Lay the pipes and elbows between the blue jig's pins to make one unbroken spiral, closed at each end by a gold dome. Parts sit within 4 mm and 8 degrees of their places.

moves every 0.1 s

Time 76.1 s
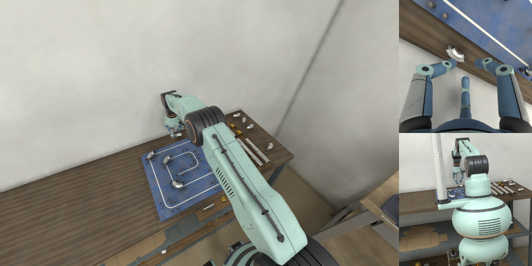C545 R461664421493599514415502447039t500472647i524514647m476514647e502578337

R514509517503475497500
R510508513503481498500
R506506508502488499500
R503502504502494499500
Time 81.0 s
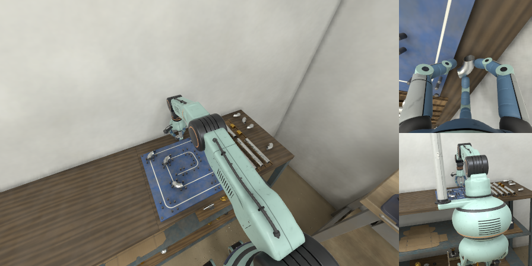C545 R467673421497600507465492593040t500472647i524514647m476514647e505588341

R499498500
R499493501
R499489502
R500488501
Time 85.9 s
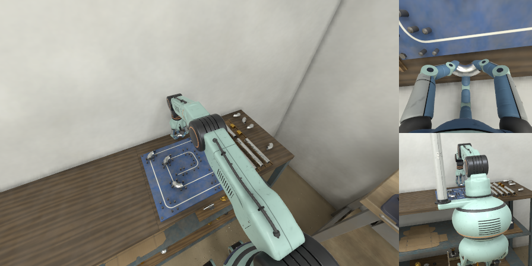C545 R468671421497600506402496517025t500479647i519512647m484510646e505587341

R513475497499510500500
R519481496498514500500i491491496m506497498
R525491495497517500500
R530498494497521500500
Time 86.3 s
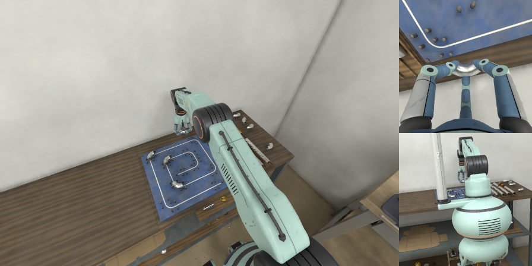C545 R476663419498600504407496536025t500479647i519511647m484511646e509576340

R532500494498523500500
R530502494498521499500
R526506494497519499500
R521508496498515499500i490492494m504496498
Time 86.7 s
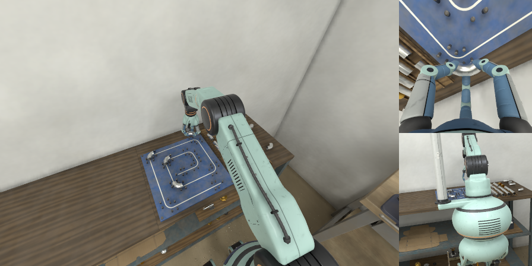C545 R488664417499600502423498564025t500479647i520511648m485511646e515569340

R515507497499511499500
R509504498499506500500
R504501499
hold
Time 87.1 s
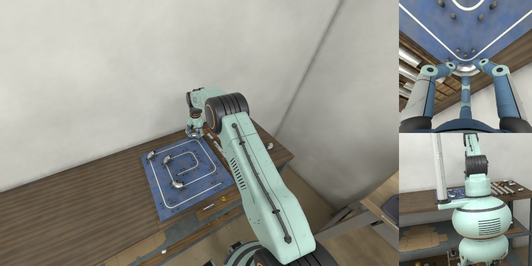C545 R493666416499600500431499572025t500479647i520511647m484510646e517568340

hold
hold
R500505501500503500500m503497498
R501509502500506500500
R501511501
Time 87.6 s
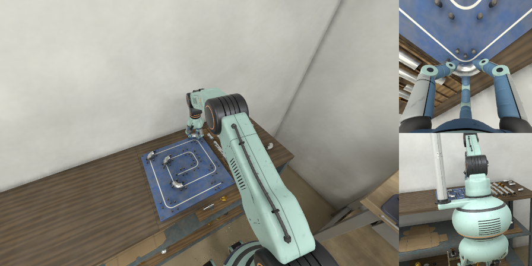C545 R493668416499600500434499575025t500479647i519511647m484510646e517569341

R500512500
R500511500
R500509500t501508497i489492494
R500506500t501508497i489491494m504496498
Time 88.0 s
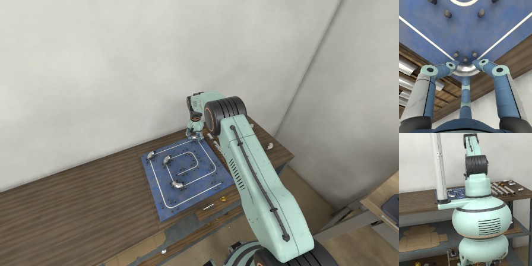C545 R493673416499600500434499575025t500479647i519511647m484510646e516572342

R500504500t501506498i491493496m503497499
Rt500502500i497498499m501499500
Rt500499500i501500500m499501500
Rt500497500i503502500m497502500
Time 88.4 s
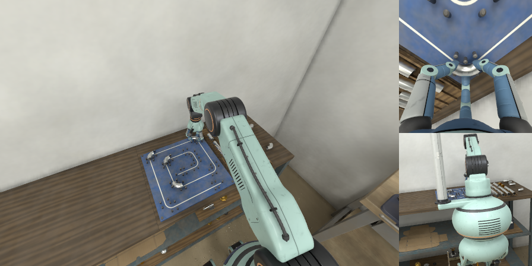C545 R493674416499600500434499575026t500479647i519511647m483510647e516572342

Rt500495500i505502500m496503500
Rt500488500i511506500m490505500
Rt500490499i511506499
Rt500494499i506504499
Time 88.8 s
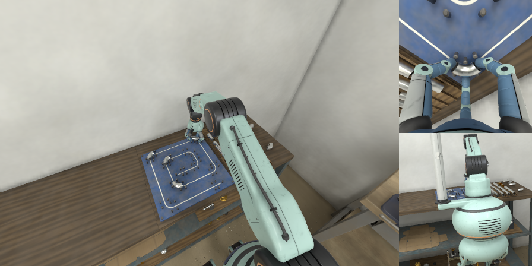C545 R493674416499600500434499575045t500468647i528516647m476515647e516573342

Rt500499500i501500500
Rt500501500i498499500
hold
hold
R500495500
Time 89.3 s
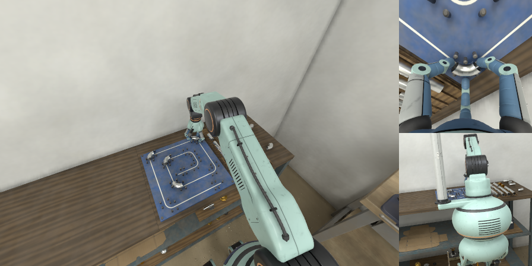C545 R493674416499600500434499575048t500468646i528516646m473516647e516573342

R500489500
R502483501500499500500
R505480502500496500500
R513480504500491500500t500503499i496497499m505497499
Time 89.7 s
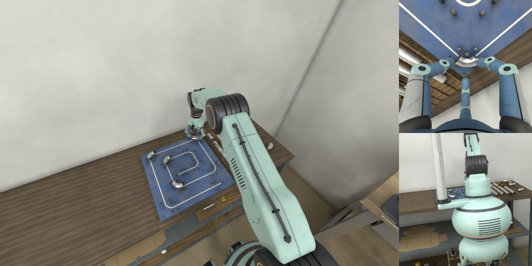C545 R495666417499600501431499572048t500468646i528516646m473516647e517569341

R521483506500485500500t500503500i497499500m502499500
R530489510500478500500t500503499i496498499m504498499
R537497512500474499500t500499500i501501500m499500500
R541500514500471499500t500500501i500500501
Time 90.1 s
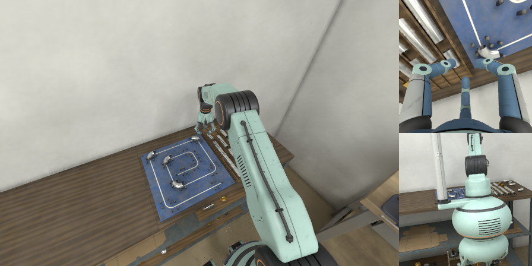C545 R509662421500600501411500545042t500470646i525515646m476514646e524567342

R541500514500470500500i501500501
R542500514500469500500
R543500514500468500500
R543503514500468500500
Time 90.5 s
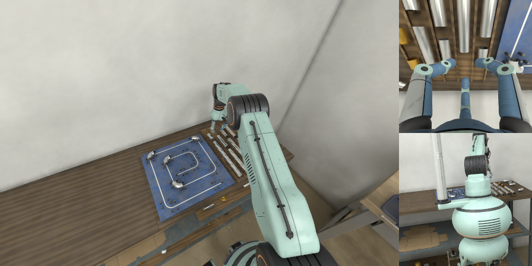C545 R527662427499600500400499500043t500470647i526515647m475514646e533571345

R542505514500469500500
R538507513500472499500
R532509511501476499500
R524508508501482500500
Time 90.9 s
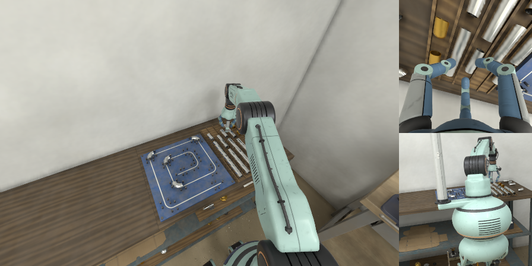C545 R543666432500600500408500461043t500470647i526515647m475514646e541579348

R516506505500488500500
R508503502500494500500
hold
hold
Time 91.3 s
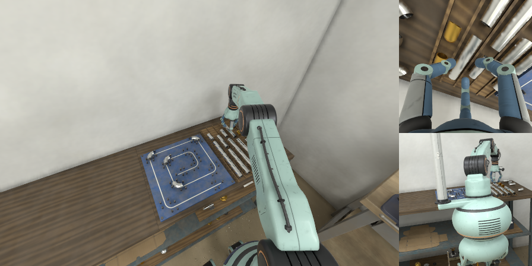C545 R546667433499600500411500454043t500470647i526515647m474514646e544582349

hold
R500505500
R500510500
R500513500
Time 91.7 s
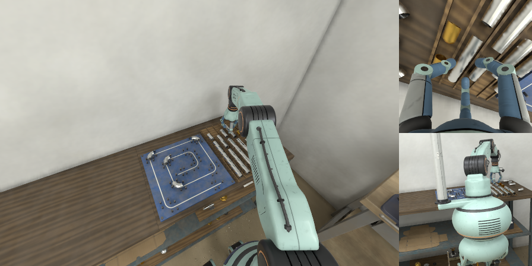C545 R546669433499600500411500454043t500471647i526515647m474514646e544583349

R500513500
R500511500
R500508500
R500505500
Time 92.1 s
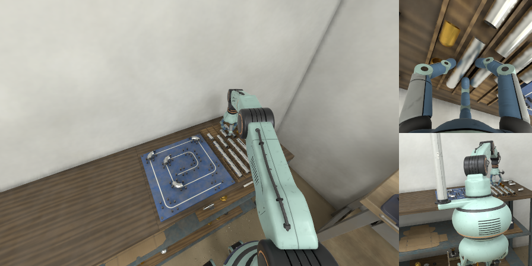C545 R546674433499600500411500454043t500471647i526515647m474514646e544586350

R500502500
R500501500
Rt500507500i495497500m504498501
Rt500511500i490494500m509495501
Rt500504499i497499499m503499500
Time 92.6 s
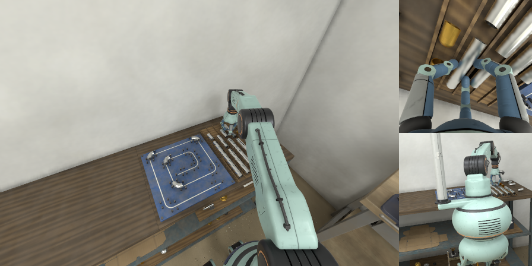C545 R546674433500600501411500454033t500475648i521513647m478513647e544586350

Rt500504497i494497497m505497497
Rt500508495i491494494m509494494
Rt500512495i488492493m512492493
Rt500511496i490493495m510493495
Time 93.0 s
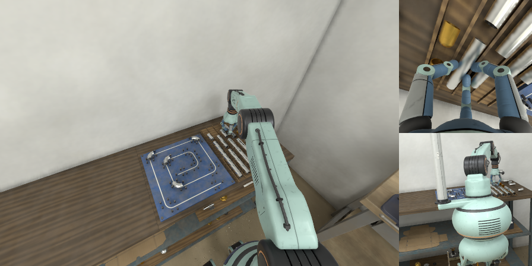C545 R546674433500600500411500454024t500476646i514511643m486511643e544587350

Rt500512496i492493497m507493497
hold
hold
hold
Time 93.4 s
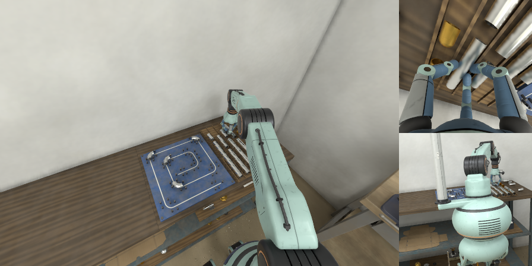C545 R546674433500600500411500454022t500476646i511511643m487511643e544587350

R500495500
R499489500
R498481498
R495478495
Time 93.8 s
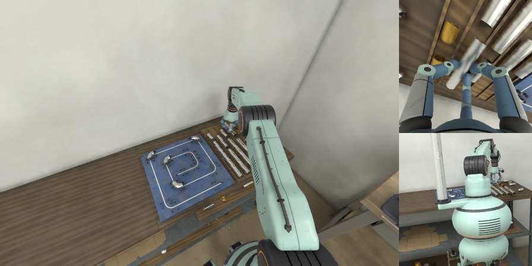C545 R545668432499600501411500454022t500476646i511511643m487511643e544583349

R488475489
R480476482
R471483474501500500500
R465492469
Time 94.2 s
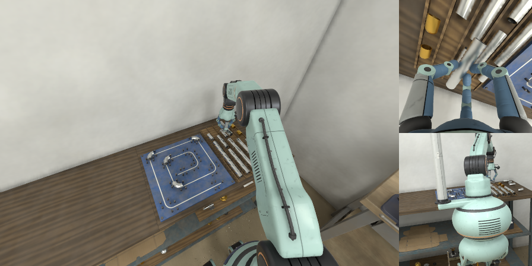C545 R535661424499600502411500454022t500476646i511511643m487511643e539566344

R461497465
R459499464500500501500
R460499464
R460499464500500500500
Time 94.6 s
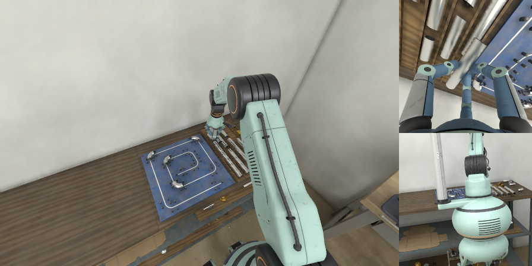C545 R518660408499600502411500455022t500476646i511511643m487511643e530552335

R460499463501500500500
R460499464
R459499463500500501500
R460499464500500501500
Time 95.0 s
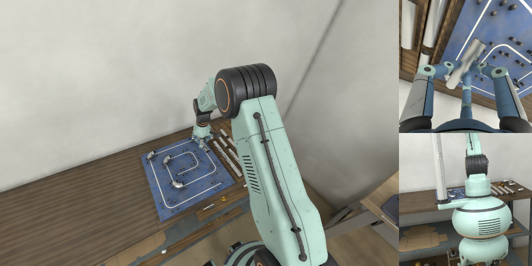C545 R500660392499600504411501455022t500476646i511511643m487511643e521543327

R460499464
R459500463500499501500
R460501464
R459502464501500501500
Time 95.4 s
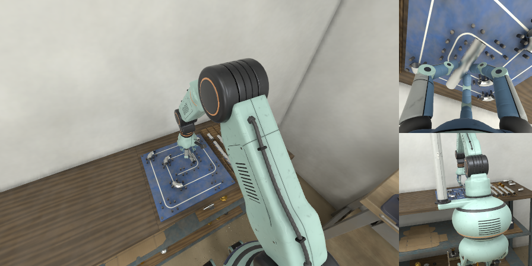C545 R482660376498600505411500454022t500476646i511511643m487511643e513538319

R460504464
R460506464
R464506468
R469506472500500501500
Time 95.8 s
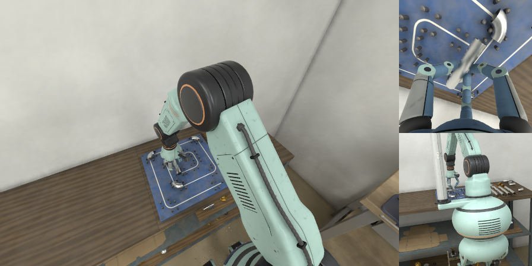C545 R465663361497600506411500454022t500476646i511511643m487511643e505537312

R478505480
R485503487
R493501494500500500500
hold
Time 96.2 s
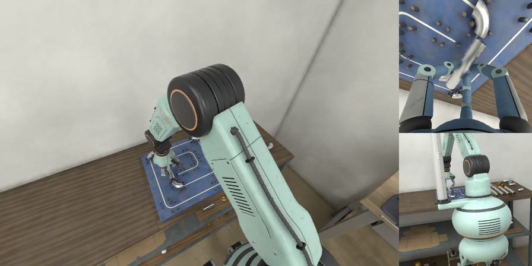C545 R459664356497600506411500454022t500476646i511511643m487511643e501537310

hold
hold
R501502500500499500500
R501505499
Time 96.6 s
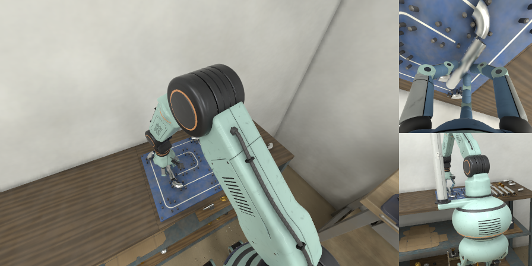C545 R460665356497600506411500454022t500476646i511511643m487511643e501538310

R500506499
R500504500
R500503499
R501503498
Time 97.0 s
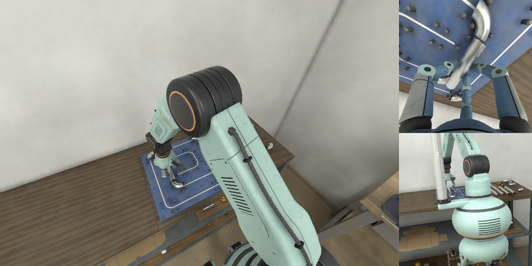C545 R460667356497600506411500454022t500476646i511511643m487511643e500539311

R501503498499500500500
R500504500498500499500
R500507501497500498500
R499511502496500498500
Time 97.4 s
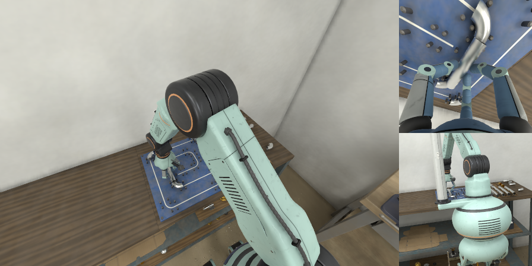C545 R460669356499600503411500454022t500476646i511511643m487511643e499541312

R499510502497500499500
R499508501498500499500
R500505500
R500503500i496494497
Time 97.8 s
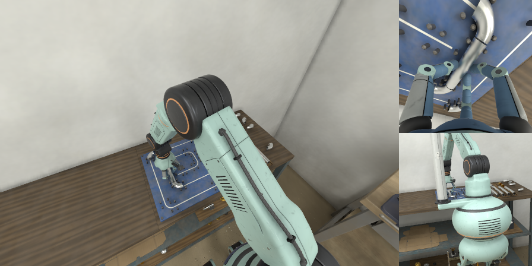C545 R460673356500600500411500454021t500476646i511511643m488511643e497544315

R500501500t500508497i500496499m501496499
Rt500501499i507500502m494500502
Rt500496500i512503503m489503503
Rt500496500i513504503m488503503
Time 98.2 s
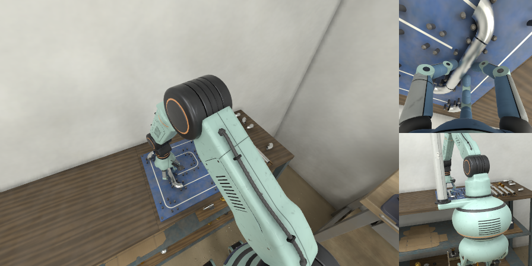C545 R460673356500600500411500454031t500474646i518513645m482513645e497544315

Rt500496500i512503502m489503502
Rt500498500i506501501m495501501
Rt500500501i502500500m499500500
Rt500501500i499499500
Rm501500500
hold
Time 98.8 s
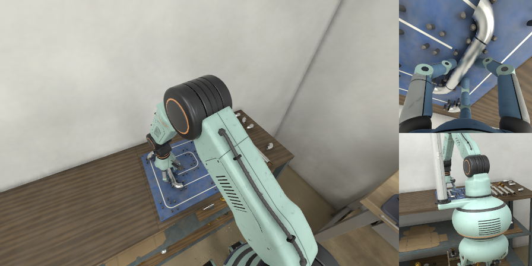C545 R460673356500600500411500454040t500472646i525514646m475514646e497544315

hold
R500495500
R501489500
R503484500
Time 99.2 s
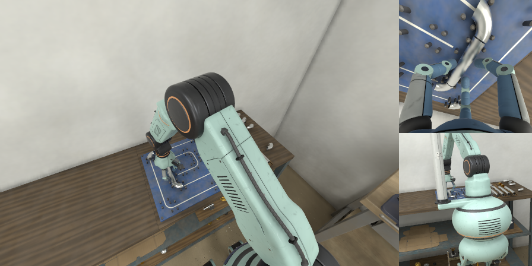C545 R460670356500600500411500454040t500472646i524514646m475514647e498543314

R506481502t500498500i501501500m499501500
R516482505
R526487507
R537493509
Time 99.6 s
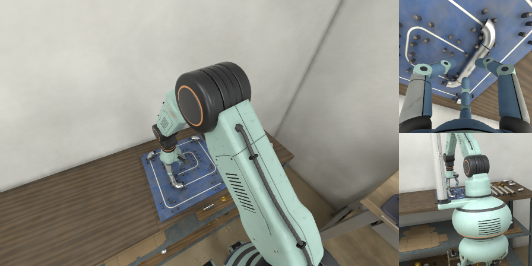C545 R469663358500600500411500454043t500470646i525515646m475515647e504537312

R544497511
R549500512
R552500514
R552500513
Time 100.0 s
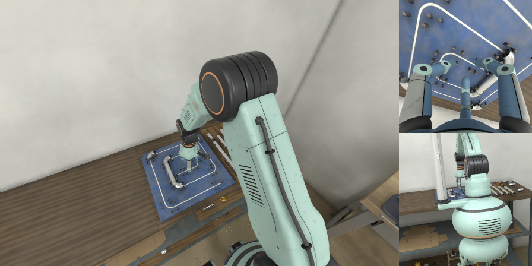C545 R490663364499600500411499454043t500470646i525515646m475515647e514534314

R553500513
R553500514
R553500514
R553500513
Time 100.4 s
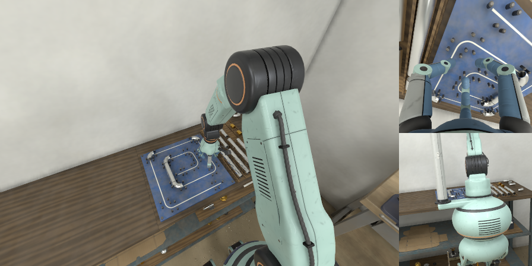C545 R514663370499600500411499453043t500470646i525515646m475515647e525532317

R554500513
R552501513
R553502513
R553504513
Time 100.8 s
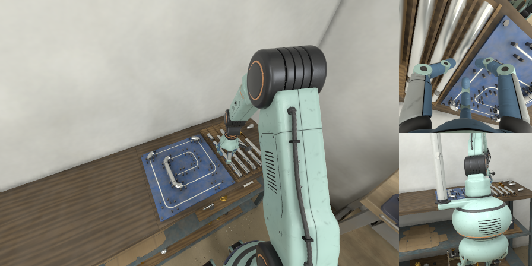C545 R537663375499600500411499454043t500470646i525515646m475515647e535533321

R552506514
R547508512
R540508510
R529506508
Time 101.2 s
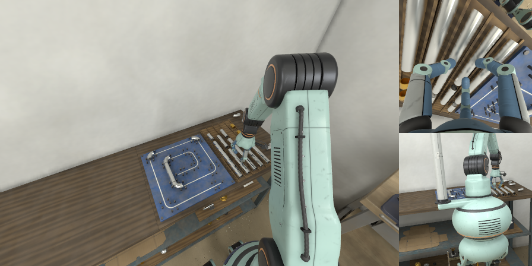C545 R556666380500600500411500454043t500470646i525515646m475515647e545537325

R519504505
R509502502
hold
R500500500
hold
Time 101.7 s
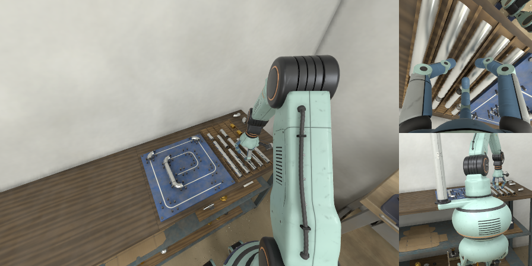C545 R560667381500600500411500454043t500470646i525515646m475515647e548538327

R499500501
R496504507
R493510513500501500500
R492513515
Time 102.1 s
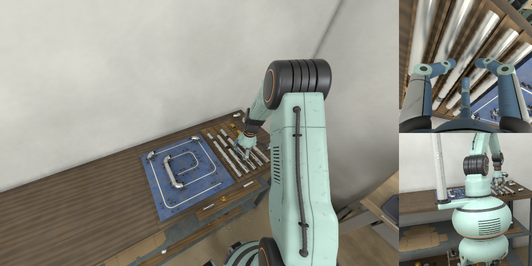C545 R558670385500600500411500454043t500470646i525515646m475515647e547541329

R493513513
R495510509
R498507506
R499505502
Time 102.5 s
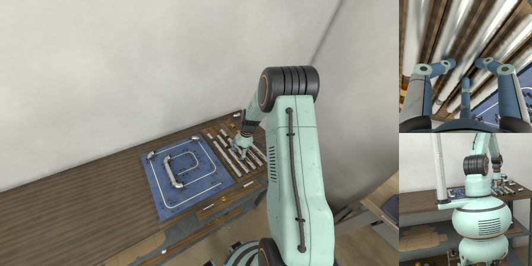C545 R556674388500600500411500454043t500470646i525515646m475515647e547546333

hold
R500501500
hold
Rt500511500i490494500m510494500
Rt500503499i496498499m504497499
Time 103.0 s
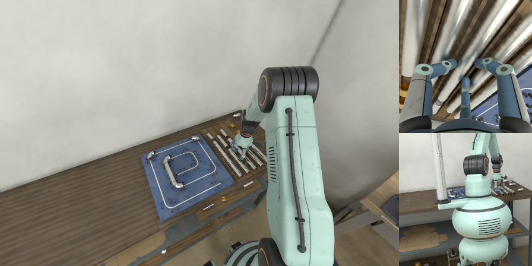C545 R556674388500600500411500454035t500474647i522513647m478513647e547546333

Rt500508497i490494496m510494496
Rt500510495i486492493m513492493
Rt500512495i486491493m514491493
Rt500512496
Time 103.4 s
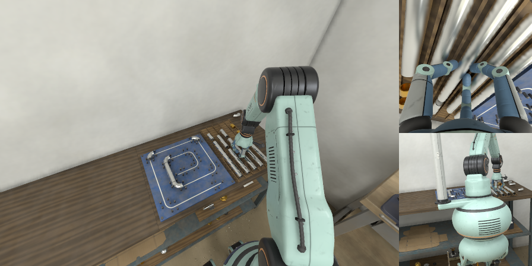C545 R556674388500600500411500454021t500475645i512510643m488510643e547546333

Rt500513496i493492496
hold
hold
R500495500t500513495
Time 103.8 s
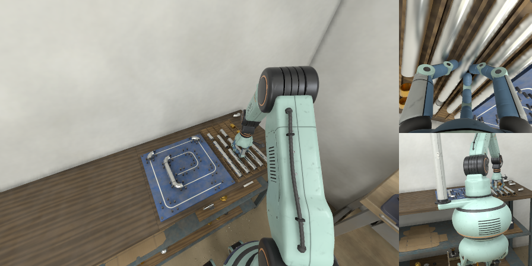C545 R556674388500600500411500454020t500475646i510511643m490511642e547546333

R499488500
R497481500500501500500
R494477501500503500500
R485475503500507500500
